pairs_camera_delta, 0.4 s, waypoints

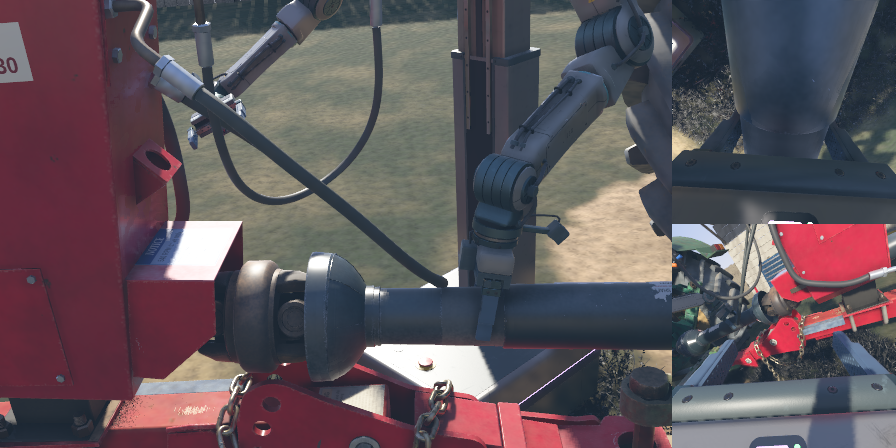R -263 -206 1689, 15 47 -87, -88 46 10, 110. L 215 137 1132, -9 93 35, -10 34 -94, 85. Camera 1315, -9 -90 -42

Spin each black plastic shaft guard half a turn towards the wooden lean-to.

R: position x=+0 y=+0 z=+0 rotation rx=+0.0 ry=+0.0 rz=+0.0 | L: position x=+0 y=+0 z=+2 rotation rx=+20.6 ry=-0.1 rz=-2.7 grip=-6
